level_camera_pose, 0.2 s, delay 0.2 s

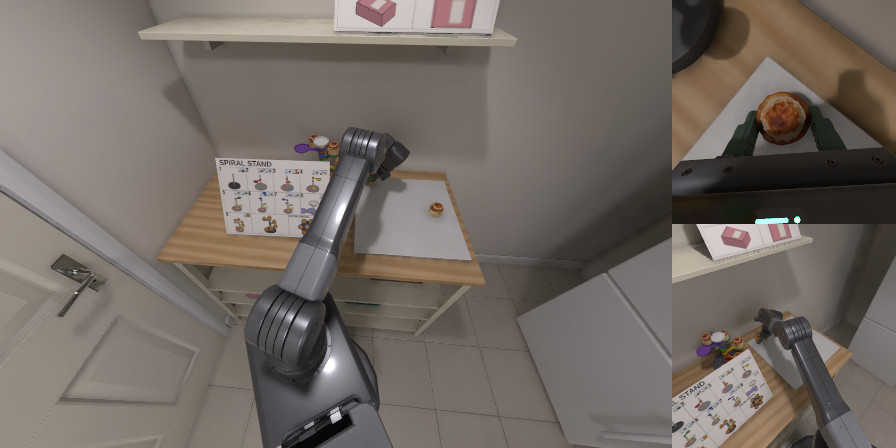R 172 699 866, -32 87 39, 78 0 63, 55. Base. Head -24 50. Camera 1578, 0 77 64, 100 0 0
R543675467468587539578500563055 B500500500 E500500

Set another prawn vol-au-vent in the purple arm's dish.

R542670466468586539577500563054
